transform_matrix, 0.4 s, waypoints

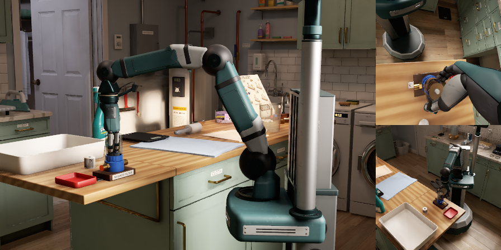R 532 -115 124, 11 -59 -80, -13 79 -60, 67, tips 15 6 125, 21 87 125, 4 89 125. Base. Camera 187 1521 425, 6 -99 -15, -100 -6 0
matrix: -0.986 -0.127 0.106 0.532 -0.166 0.787 -0.595 -0.115 -0.008 -0.604 -0.797 0.124; gripper: 0.067; thumb: 0.015 0.006 0.125; index: 0.021 0.087 0.125; middle: 0.004 0.089 0.125
base: 0.000 0.000 0.000

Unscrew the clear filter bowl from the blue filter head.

matrix: -0.531 -0.678 0.508 0.532 -0.847 0.424 -0.320 -0.119 0.002 -0.600 -0.800 0.124; gripper: 0.052; thumb: 0.014 0.041 0.120; index: 0.020 0.064 0.122; middle: 0.004 0.075 0.123
